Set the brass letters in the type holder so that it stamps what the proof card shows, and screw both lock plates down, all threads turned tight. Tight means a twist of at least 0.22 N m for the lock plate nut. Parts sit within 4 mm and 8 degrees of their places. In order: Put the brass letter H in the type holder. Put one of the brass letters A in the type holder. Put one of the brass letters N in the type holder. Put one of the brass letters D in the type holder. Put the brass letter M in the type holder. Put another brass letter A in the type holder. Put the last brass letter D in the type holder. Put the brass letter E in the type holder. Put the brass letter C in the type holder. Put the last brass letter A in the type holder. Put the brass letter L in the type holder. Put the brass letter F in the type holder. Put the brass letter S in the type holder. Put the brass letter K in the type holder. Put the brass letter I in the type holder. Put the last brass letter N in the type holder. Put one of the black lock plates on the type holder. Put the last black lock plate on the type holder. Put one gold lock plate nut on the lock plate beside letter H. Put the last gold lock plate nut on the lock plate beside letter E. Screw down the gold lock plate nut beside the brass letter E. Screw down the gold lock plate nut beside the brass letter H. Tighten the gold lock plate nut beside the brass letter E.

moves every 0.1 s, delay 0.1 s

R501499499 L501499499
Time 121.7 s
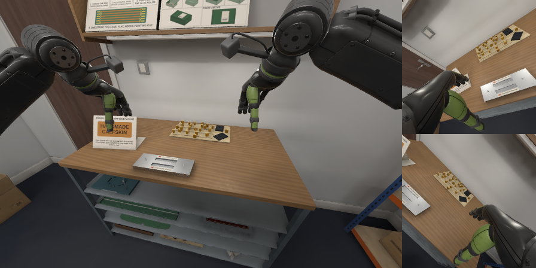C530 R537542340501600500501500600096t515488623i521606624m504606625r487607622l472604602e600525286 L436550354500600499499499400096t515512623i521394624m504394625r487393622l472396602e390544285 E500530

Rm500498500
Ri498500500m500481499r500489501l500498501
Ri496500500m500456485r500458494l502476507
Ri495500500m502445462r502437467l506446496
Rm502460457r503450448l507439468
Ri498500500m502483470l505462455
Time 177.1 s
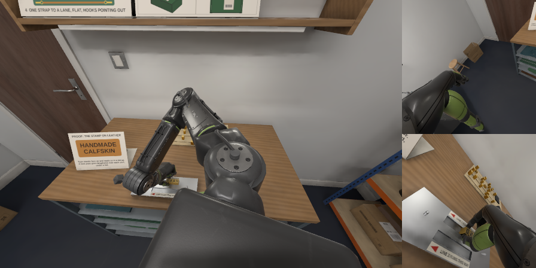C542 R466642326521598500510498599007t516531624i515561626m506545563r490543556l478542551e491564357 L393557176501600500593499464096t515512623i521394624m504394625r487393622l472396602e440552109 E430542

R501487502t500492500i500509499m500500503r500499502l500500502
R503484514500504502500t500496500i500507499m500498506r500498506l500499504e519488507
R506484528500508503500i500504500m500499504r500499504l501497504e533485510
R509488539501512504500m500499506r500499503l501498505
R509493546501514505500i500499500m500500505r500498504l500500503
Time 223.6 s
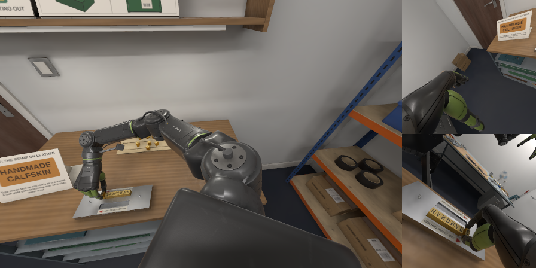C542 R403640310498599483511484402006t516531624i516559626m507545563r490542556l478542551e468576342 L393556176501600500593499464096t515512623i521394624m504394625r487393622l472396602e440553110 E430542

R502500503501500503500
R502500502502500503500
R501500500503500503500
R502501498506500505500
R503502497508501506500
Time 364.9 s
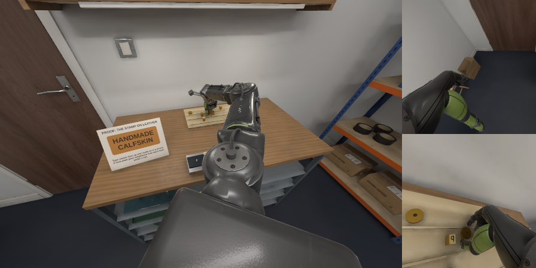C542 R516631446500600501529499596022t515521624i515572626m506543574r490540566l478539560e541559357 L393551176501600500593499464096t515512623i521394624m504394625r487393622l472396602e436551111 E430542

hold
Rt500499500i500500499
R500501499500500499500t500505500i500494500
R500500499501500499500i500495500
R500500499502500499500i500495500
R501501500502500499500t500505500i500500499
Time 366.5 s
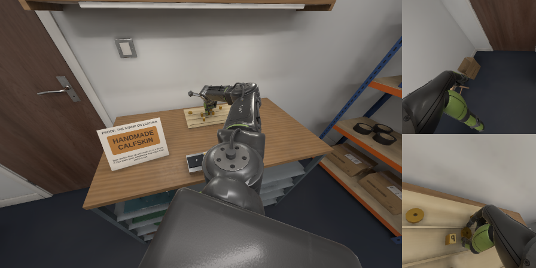C542 R516631446502600503529496596014t515526624i516566625m507543568r490540560l479539555e542559357 L393551176501600500593499464096t515512623i521394624m504394625r487393622l472396602e436551111 E430542

R500499500t501509498m500500497r500501497l500500498
R500498499t501510498i501489497m500501498l500501498
R500496499m500501498
R501494499t501507499i500493499r499501499
R501493499t501508498i500492498r499502500l500501500
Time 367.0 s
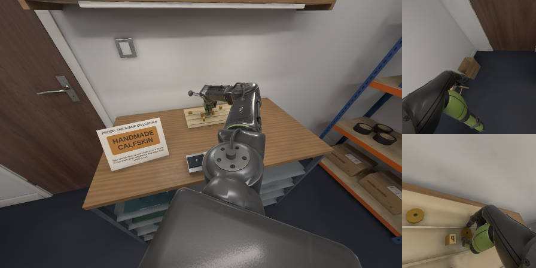C542 R516631446502600503529497596013t515527624i516564625m507544563r491541557l479540551e542559356 L393551176501600500593499464096t515512623i521394624m504394625r487393622l472396602e436551111 E430542

R500495499i501495499r499502500
Rt500507498i501494498r500502499
Rt500507499i501492498l500501499
Rm500501500
Ri501492498
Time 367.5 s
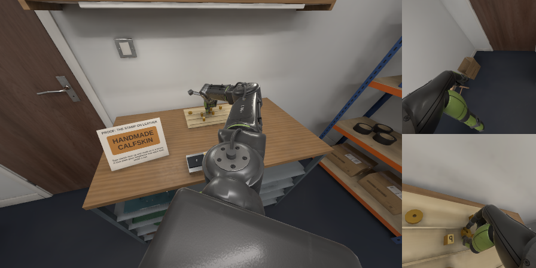C542 R516629446502600503529497596009t515529624i515562625m507544563r490543556l478542551e543559356 L393551176501600500593499464096t515512623i521394624m504394625r487393622l472396602e436551111 E430542

Rt501508498i501491497
Ri501492498
Rt501507499
Ri501493498
Rt501506499
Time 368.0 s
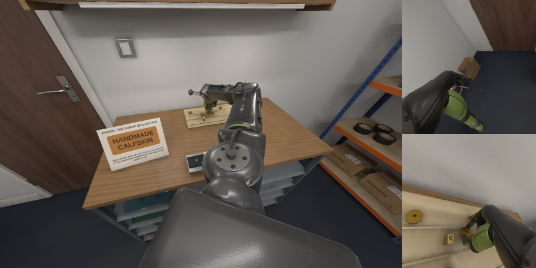C542 R516629446502600503529497596010t515529624i515562625m507545563r490543556l478542551e543559356 L393551176501600500593499464096t515512623i521394624m504394625r487393622l472396602e436551111 E430542

Rl500500501
Rm500500501r500500501e500498500
hold
Ri501494498e500499500
Rr500499500l501499500e500500500
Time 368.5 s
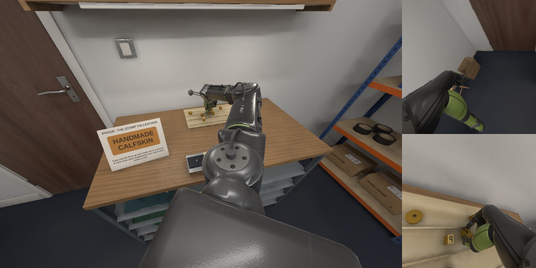C542 R516630446502600503529497596010t515529624i515562625m507545563r490543557l478542551e542559356 L393552176501600500593499464096t515512623i521394624m504394625r487393622l472396602e436551111 E430542

Re500500500
Re500500500
Re500500500
R500499499e500500500
Re499500501
Re500499500
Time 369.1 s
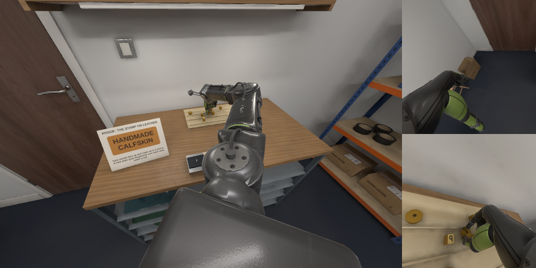C542 R517630446502600503529497596010t515529624i515562625m507545563r490542557l478541551e543559356 L393551176501600500593499464096t515512623i521394624m504394625r487393622l472396602e436551111 E430542

Re500500500
Re500500500
Re500500500
R500499500e500500500
Re500500500
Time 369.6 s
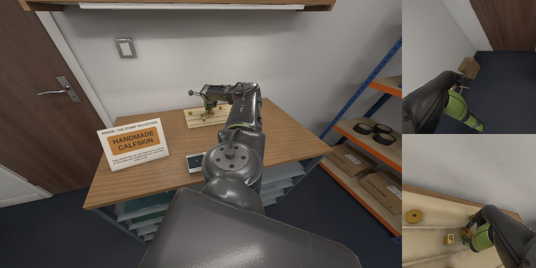C542 R517630446502600503529497596010t515529624i515562625m507545563r490542557l478541551e543559356 L393552176501600500593499464096t515512623i521394624m504394625r487393622l472396602e436551111 E430542

Re500500500
Re500499500
Re500499500
Re501499500
R500498499e501500499
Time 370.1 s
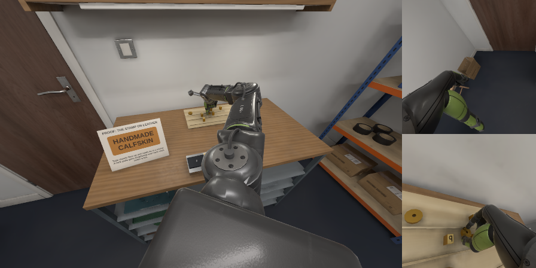C542 R517630446502600503529497596010t515529624i516562625m507545563r490542557l478541551e542559356 L393552176501600500593499464096t515512623i521394624m504394625r487393622l472396602e436551111 E430542

Re473460506
Re466455507
Re469457506
Re478466505
Re446441508 Le498502501
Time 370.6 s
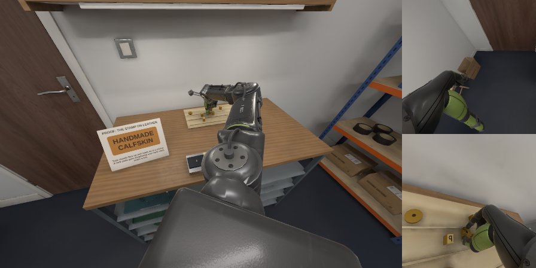C542 R517630446502600503529497596010t515529624i516562625m507545563r490542557l478541551e543559356 L393552176501600500593499464096t515512623i521394624m504394625r487393622l472396602e436551111 E430542

Re438444509
Re428446511
R464492502
R448488504e419448512
R438486494500487499500
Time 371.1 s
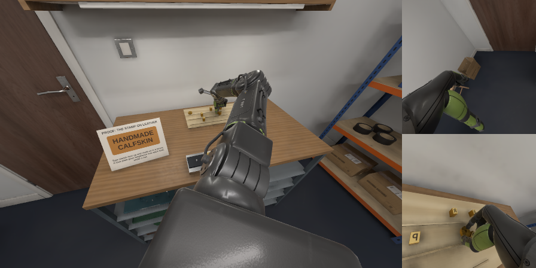C542 R533627446501600503537497593009t516529624i516562625m507545563r490542557l478541551e545549355 L393551176501600500593500464096t515512623i521394624m504394625r487393622l472396602e435551111 E430542

R436485480499482499500
R446489462499475499500
R469495446498472499500
R507496445498477499500
R523497447499477500500
